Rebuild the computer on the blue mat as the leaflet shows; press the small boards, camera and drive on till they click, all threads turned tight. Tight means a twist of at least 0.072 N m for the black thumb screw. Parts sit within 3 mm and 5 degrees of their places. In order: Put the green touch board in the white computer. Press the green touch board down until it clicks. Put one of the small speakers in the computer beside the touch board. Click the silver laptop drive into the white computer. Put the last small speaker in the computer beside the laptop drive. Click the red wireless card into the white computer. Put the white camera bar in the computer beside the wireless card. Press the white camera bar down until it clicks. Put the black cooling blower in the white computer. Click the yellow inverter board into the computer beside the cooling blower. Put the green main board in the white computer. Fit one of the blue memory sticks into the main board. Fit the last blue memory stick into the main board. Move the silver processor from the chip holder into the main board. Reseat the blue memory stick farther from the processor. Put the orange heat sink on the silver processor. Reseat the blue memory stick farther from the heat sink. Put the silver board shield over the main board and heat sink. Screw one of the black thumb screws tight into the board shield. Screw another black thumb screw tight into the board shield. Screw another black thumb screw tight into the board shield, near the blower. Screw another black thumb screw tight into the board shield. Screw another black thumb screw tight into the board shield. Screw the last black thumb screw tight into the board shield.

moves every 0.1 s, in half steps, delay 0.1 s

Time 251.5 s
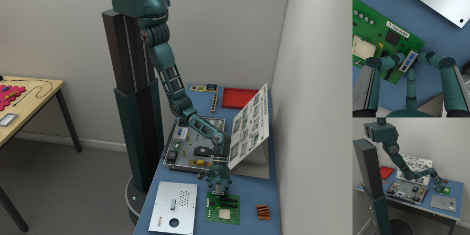C538 R538759441499599489517511598029t500477653i520511653m481511653e500693515

Rt500499500i495497500m505497500
Ri495497500m505497500
Ri495497499m505497499
Ri495497499m506497499
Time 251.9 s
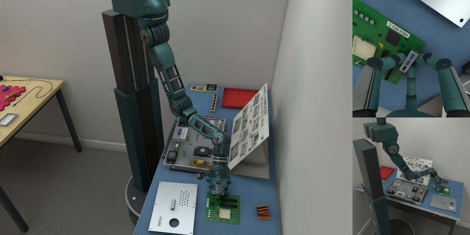C538 R538759441499599489517511598022t500477653i515509653m485509653e500693515

Ri495497499m506497499
Ri499500500
Rm506497499
Rm506497499
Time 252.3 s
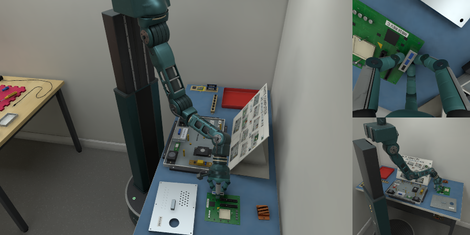C538 R538759441499599489517511598017t500476653i512507653m489506653e500693515

Rm506496499
Rt500508497i492495496m509495495
Rt500521490i477487484m524486482
R500490500t500532481i466481470m535480466
R500468500t500536478i468482470m536479463
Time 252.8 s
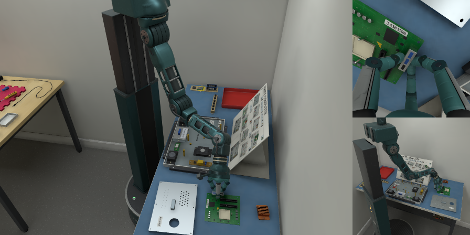C538 R538759441499599489517511598009t500476653i506503650m494504652e500693515

R496454511503500500500i469482470
R492454531504500499500
R484458555507500496500
R478460579507500496500
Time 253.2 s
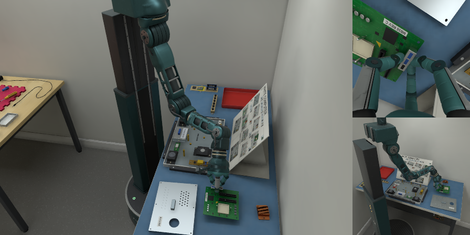C538 R537751445499600491517509598007t500476653i505503649m495503651e498695517

R474462596509500498500
R474466606507500499500
R481470611504500499500
R491478616
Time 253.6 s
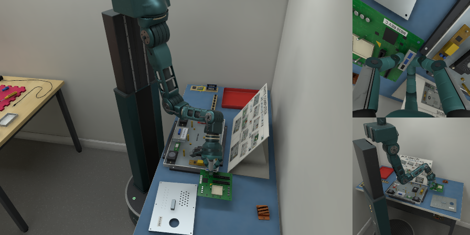C538 R532743465501600496517503598007t500476653i505503649m495503651e490700529

R502484617500502500500
R510490617
R518496616497502503500
R523500614493502504500
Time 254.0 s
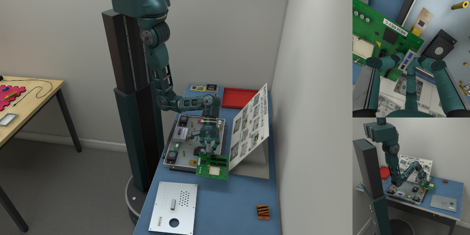C538 R532740489501600496518504598007t500476653i505503649m495503651e482702541

R526500611490502503500
R527502606487502503500
R524504590486500502500
R518504571488500502500
